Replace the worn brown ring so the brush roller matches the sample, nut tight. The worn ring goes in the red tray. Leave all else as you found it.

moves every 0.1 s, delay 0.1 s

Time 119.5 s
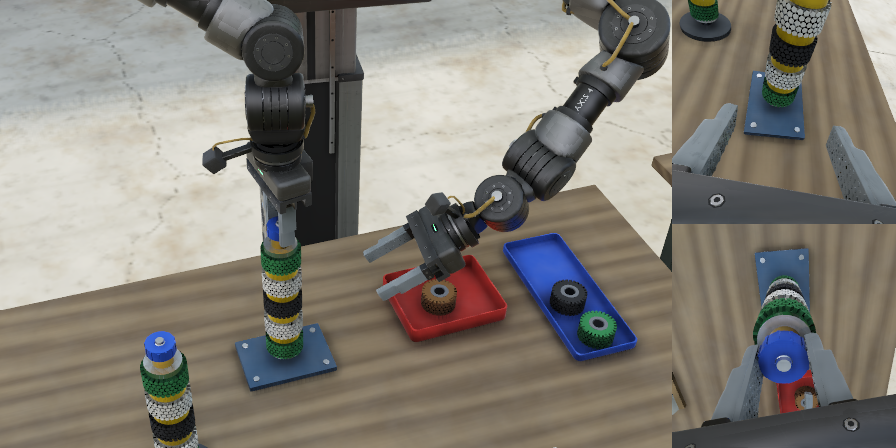C540 R480718501500600500473500596035e428618516 L514745509415549482480500598074e609671558

R499500501500557500500
R499500501500556500500
R499500501500556500500e495510498
R499500501500556500500
R499500501500556500500
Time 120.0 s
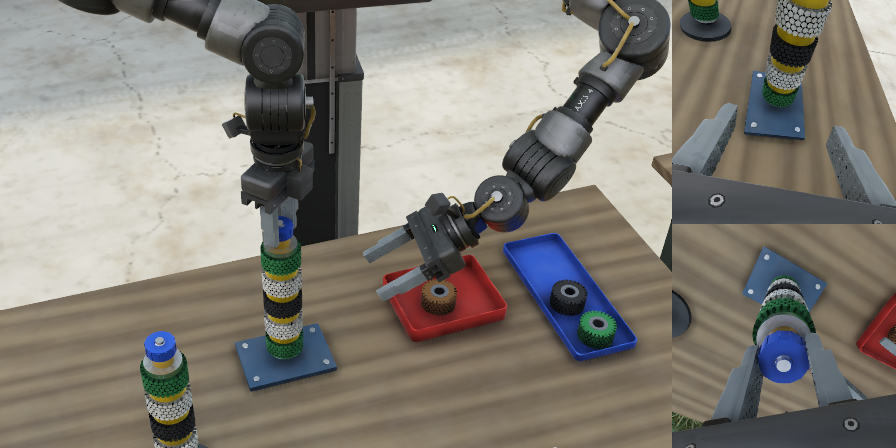C540 R480718501500600500567500574035e426624515 L513744509415549482480500598074e608671558

R499500501500556500500e499502500
R499500501500556500500e500496501
R499500501500556500500
R499500501500556500500e500499500
R499500501500556500500
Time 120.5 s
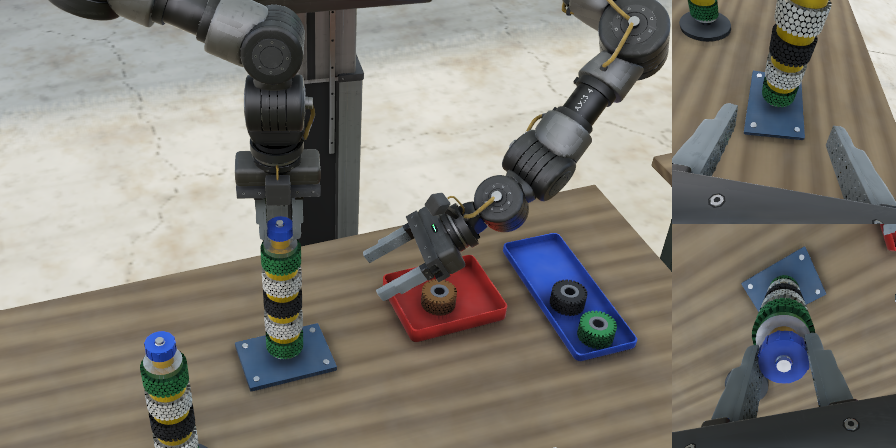C540 R480718501500600500599500484035e425625515 L514745509415549482480500598074e609671558

R499500501500555500500e499501500
R499500501500556500500e500499500
R499500501500556500500e500499500
R500500501500556500500e500501500
R500500501500556500500e501497501
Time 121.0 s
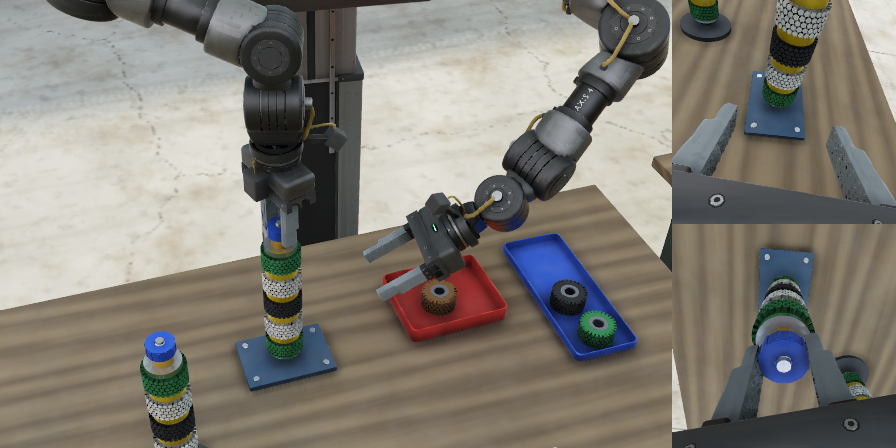C540 R480718501500600500550500414035e425625515 L513744509415549482480500598074e608671558

R500500501500556500500
R500500501500557500500e501499500
R499500501500556500500e501498500
R499500501500556500500
R499500500500557500500
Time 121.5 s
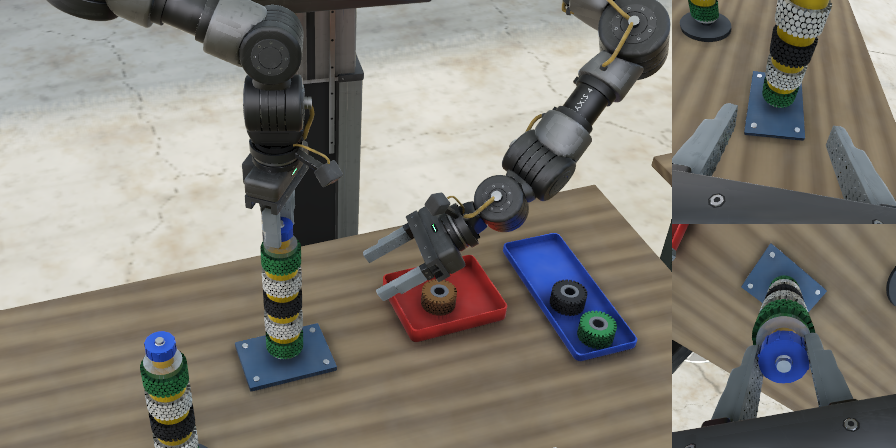C540 R480718502500600500447500415035e425625515 L513744509415549482480500598074e609671558

R499500500500557500500e500502500
R499500500500553500500e501498500
R499500500500534500500
hold
hold
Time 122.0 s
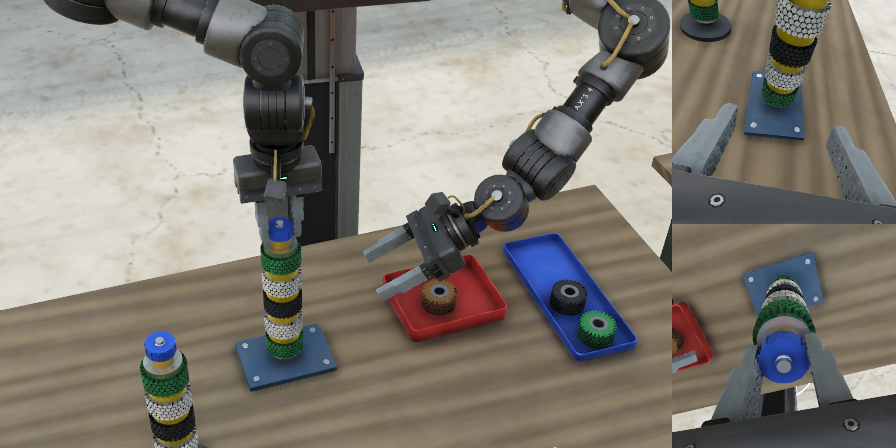C540 R480718502500600500402500478035e425626515 L514744509415549482480500598074e608671558

hold
R499500500500500500512
hold
hold
hold
R501499501500496500500
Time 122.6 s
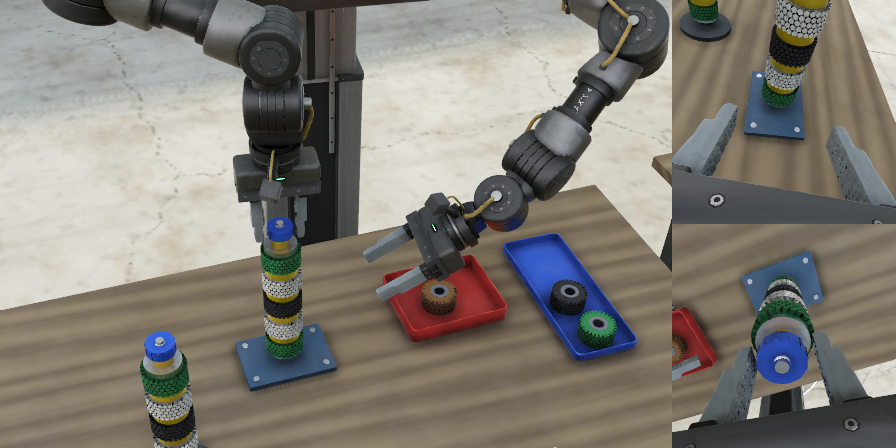C540 R480718501500600500402500480047e425626515 L513745509415549482480500598074e608671558

R501499501500477500500
R501500500500456500500e504489502
R500500500500445500500
R500499500500443500500
R500499500500442500500
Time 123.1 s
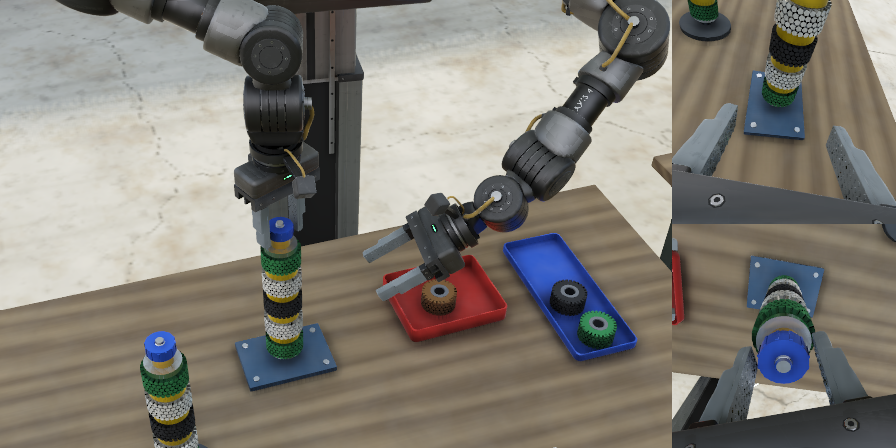C540 R480718502500600500439500421047e426622516 L513744509415549482480500598074e609671558

R500500500500442500500e506488502
R500500500500442500500
R500500500500443500500
R500500500500443500500e506488503
R500499500500443500500
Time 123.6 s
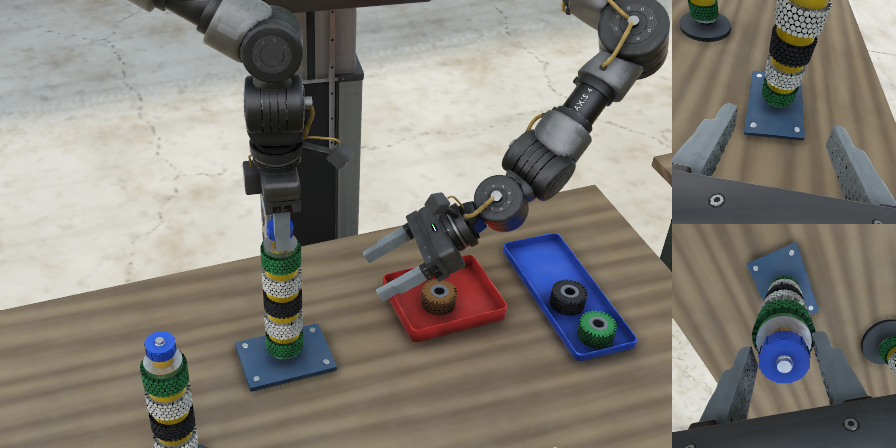C540 R480718502500600500526500403047e428618516 L513745509415549482480500598074e609671558

R500500501500442500500
R500500501500442500500e500498500
R499500500500442500500
R499500500500442499500e497503499
R500500500500443500500
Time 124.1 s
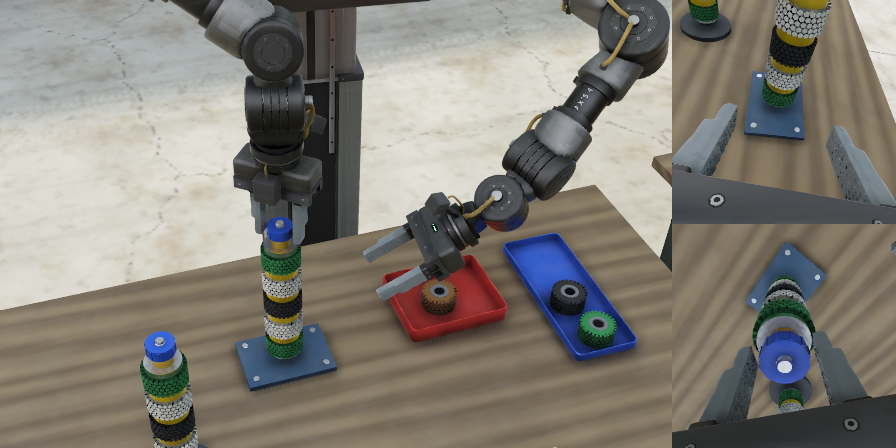C540 R480718502500600500598500482047e430614517 L513744509415549482480500598074e608671558

R500500500500443500500e499501500
R500499500500442500500
R500500500500442500500e498501500
R500500500500443500500e499500500
R500500500500443499500e499500500
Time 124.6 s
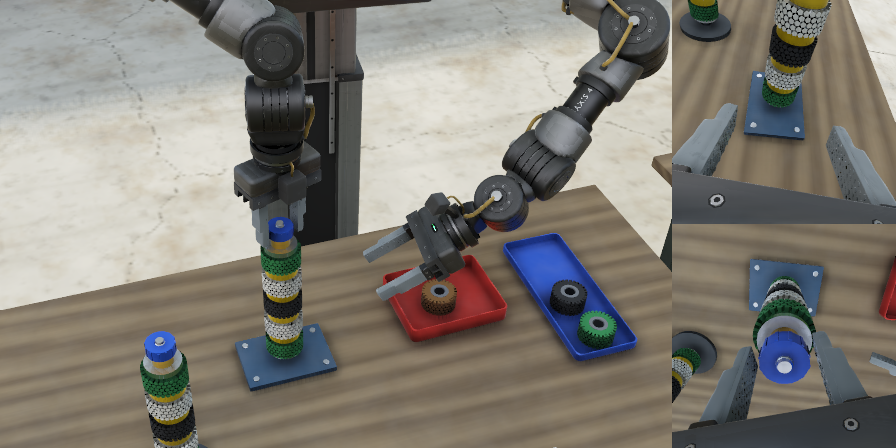C540 R480718502500600500567500575047e431614517 L513745509415549482480500598074e609671558

R500500500500443500500e499502499
R500500500500442500500
R500500501500442500500e499501500
R500499501500442500500
R500500500500443500500e499501500
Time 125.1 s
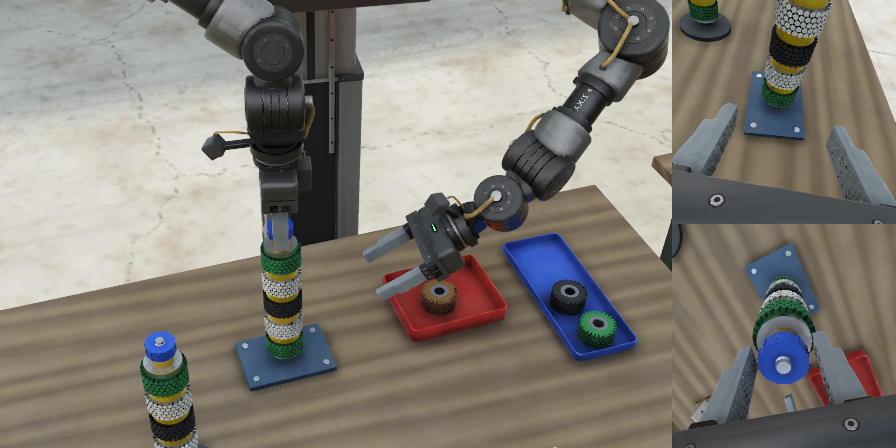C540 R480718502500600500471500596047e431614517 L513745509415549482480500598074e609671558

R500499499500446500500
R500500500500465500500e499502499
R500500500500486500500
hold
R499500500500500500460
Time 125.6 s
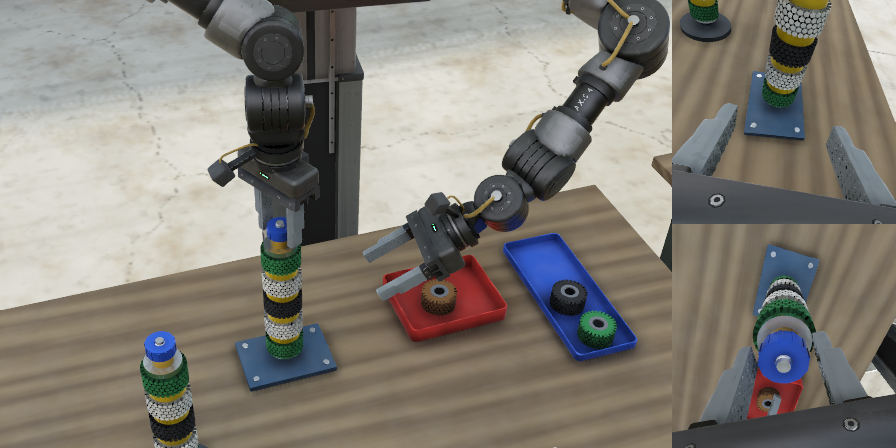C540 R480718501500600500427500569047e430614517 L513744509415549482480500598074e609671558

R500500501500500500460
R500500501500500500460
R500500501501500500464
hold
hold
R500500501500522500500
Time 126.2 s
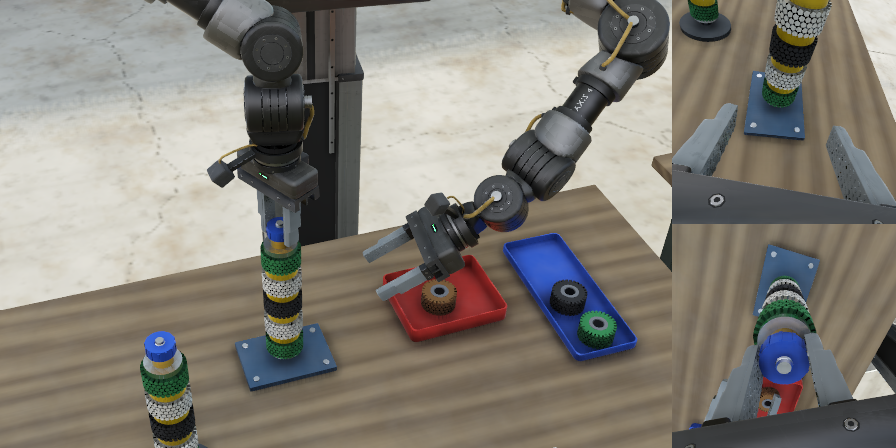C540 R480718501500600500427500569035e430614517 L513745509415549482480500598074e608671558

R500500501500544500500
R500500501500556500500
R500500501500556500500
R500500501500556500500
R500500501500555500500e496507499
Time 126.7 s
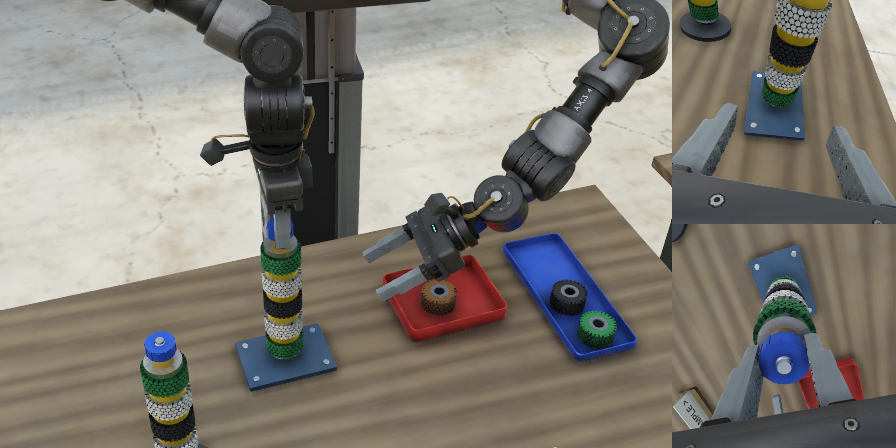C540 R480718501500600500487500599035e428619516 L513745509415549482480500598074e608671558

R500500501500556500500
R500500500500556500500
R500500500500556500500
R500500500500556500500
R500500500500555500500e497504499
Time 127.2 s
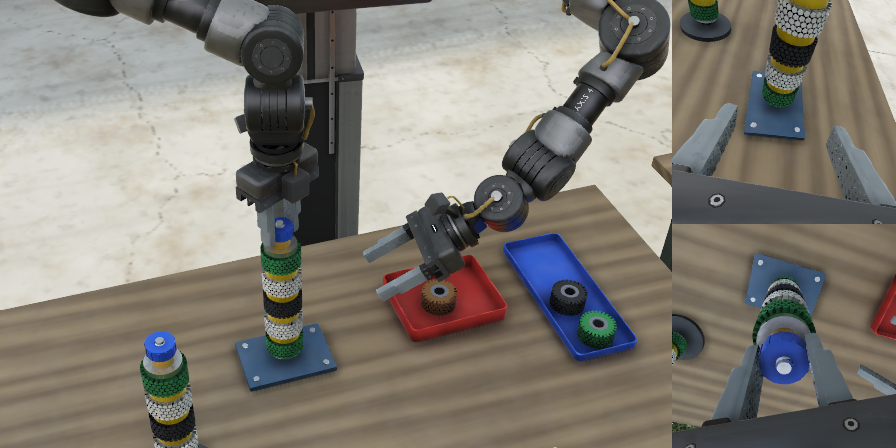C540 R480718502500600500576500565035e426624515 L513744509415549482480500598074e609671558

R500500500500555500500e500498500
R500500500500555500500
R500500500500556500500e499500500
R499500500500555500500e499499500
R499500500500554500500
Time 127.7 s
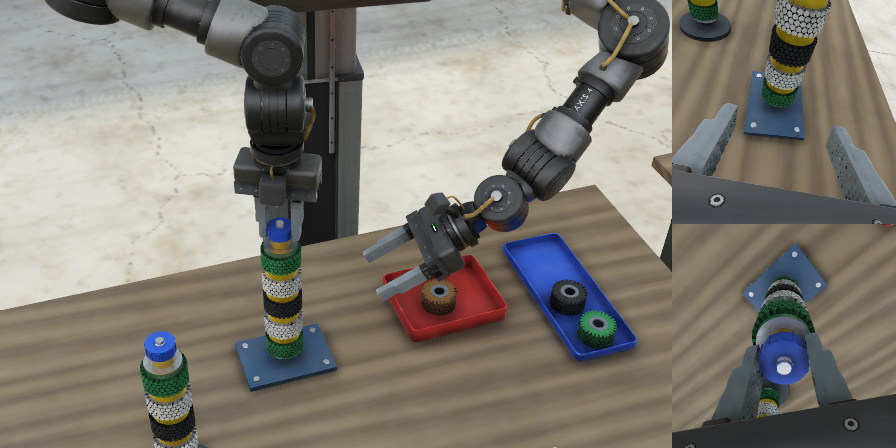C540 R480718502500600500596500474035e426625515 L513745509415549482480500598074e609671558

R499500500500549500500e498500500
R499500500500541500500e501494501
R499500500500538500500
R499500500500537500500
R499500500500537500500e498503500
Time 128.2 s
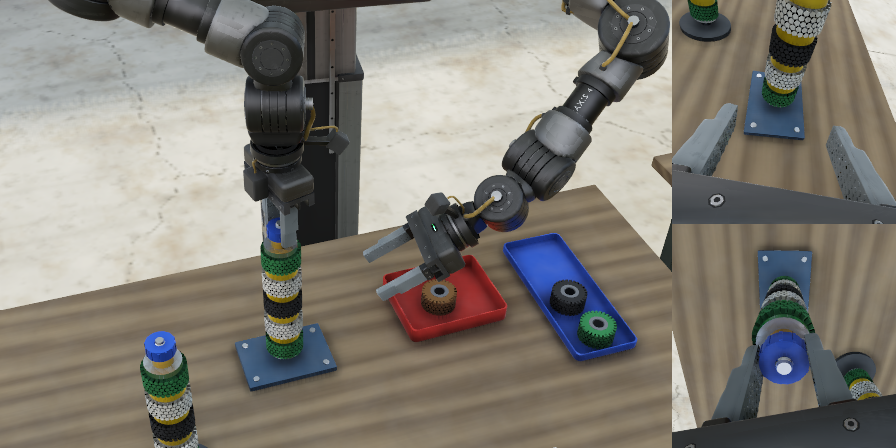C540 R480718502500600500541500409035e425626515 L513745509415549482480500598074e609671558

R499500500500536500500e501494501
R499500500500537500500
R500500501500538500500
R500500501500538500500e499505499
R500500501500536500500e502494501
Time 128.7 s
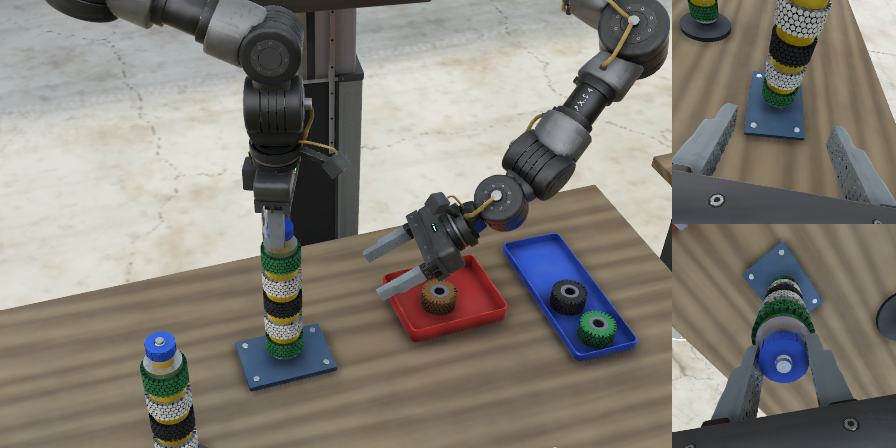C540 R480718501500600500484500401035e425625515 L513744509415549482480500598074e609671558

R500500500500525500500
R500500500500512500500
hold
hold
R500500500500501500535
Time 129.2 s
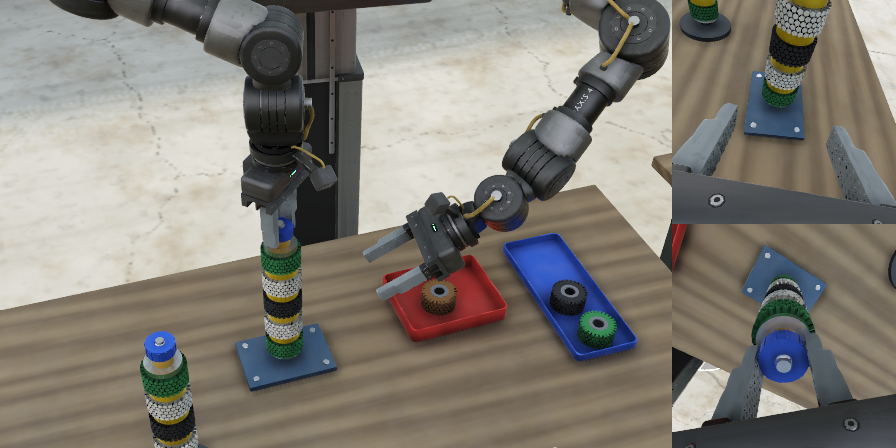C540 R480718502500600500453500412035e426624515 L513744509415549482480500598074e609671558

hold
hold
hold
hold
hold
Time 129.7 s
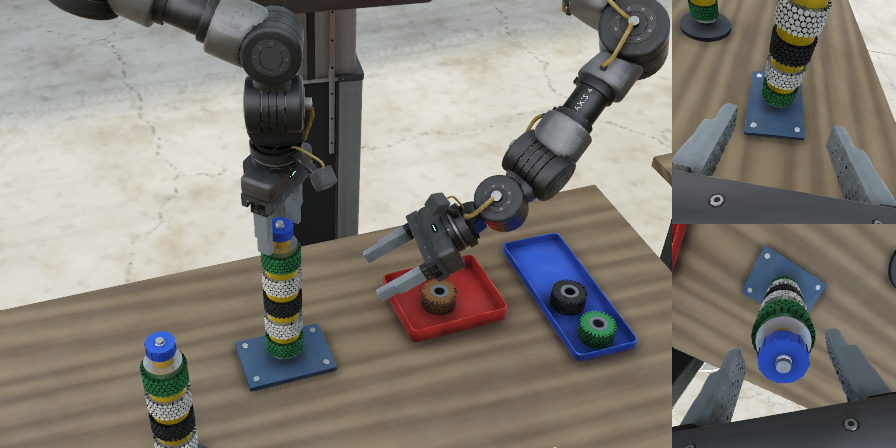C540 R480718502500600500452500412070e426624515 L513745509415549482480500598074e609671558

R500499500
R500494500
R500488500
R500478501
R498472501
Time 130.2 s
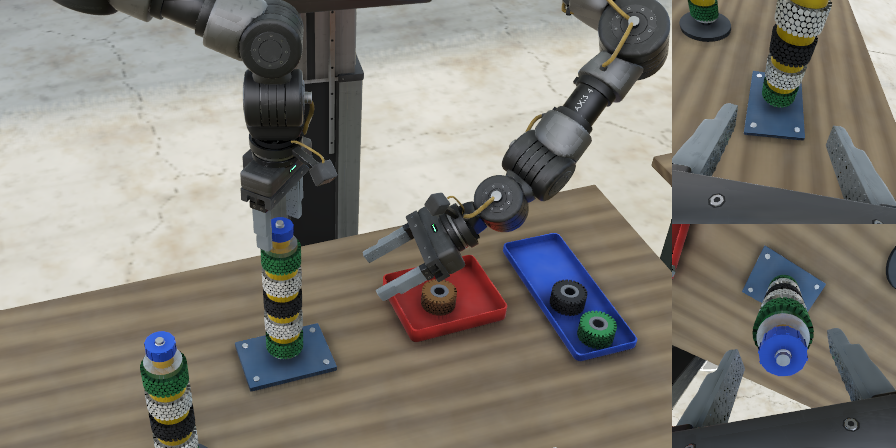C540 R480713502500600500452500412070e425621516 L513745509415549482480500598074e609671558

R492471499e491479505
R484475498e486475507
R472482496e478476509
R464488495e470482510
R461491496
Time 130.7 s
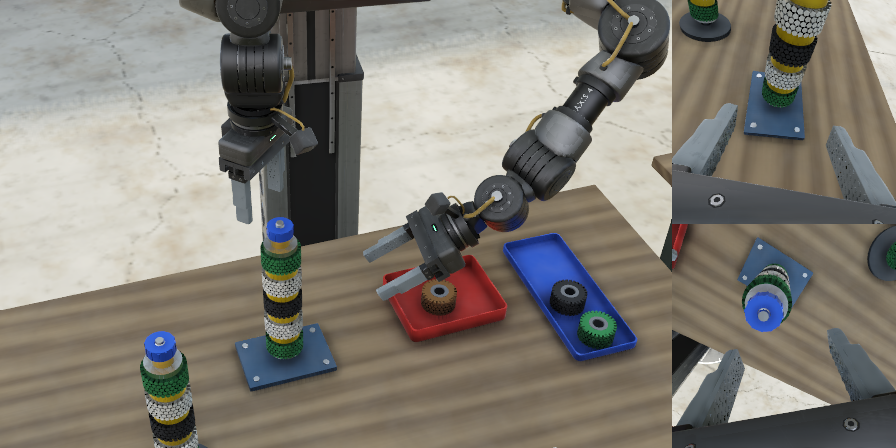C540 R472703500500600500452500412070e419612519 L513745509415549482480500598074e608671558

R465492496
R473494497
R483496498
R492498499
hold
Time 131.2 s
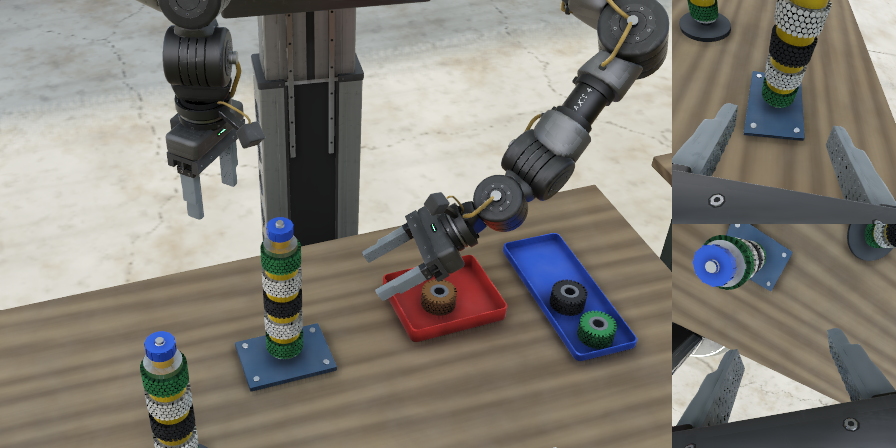C540 R458700499500600500452500412070e406609523 L513744509415549482480500598074e609671558

hold
hold
hold
hold
hold
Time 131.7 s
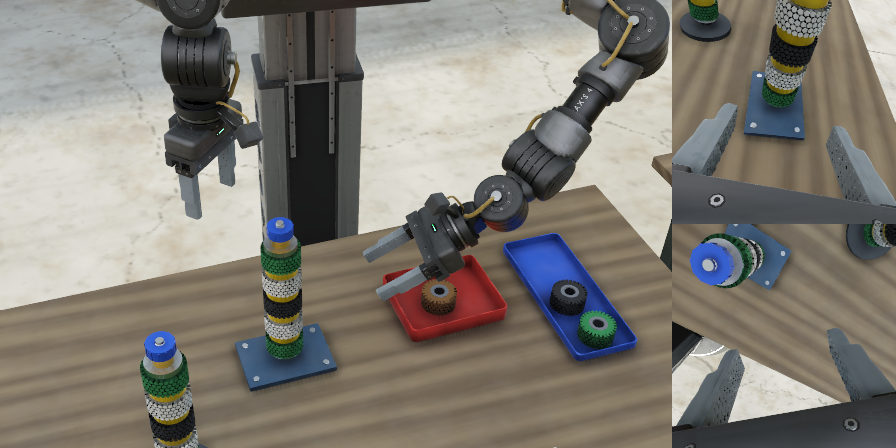C540 R457699499500600500452500412070e405609523 L513745509415549482480500598074e609671558

hold
hold
hold
hold
hold
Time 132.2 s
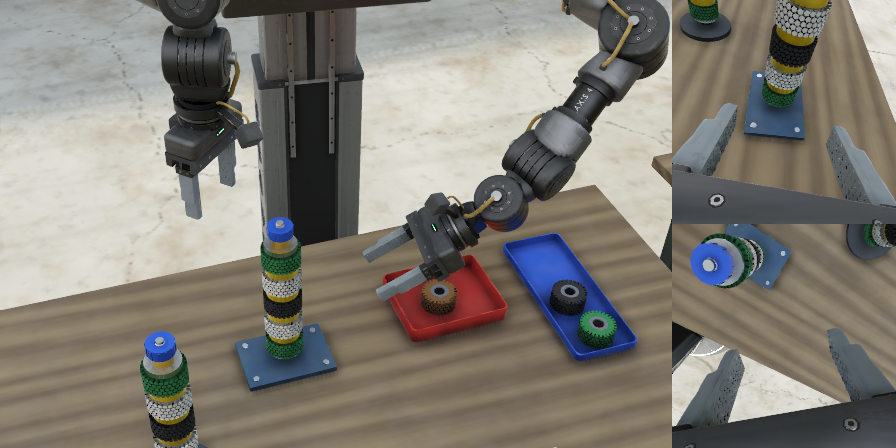C540 R457699499500600500452500412070e405609523 L513745509415549482480500598074e609671558

done
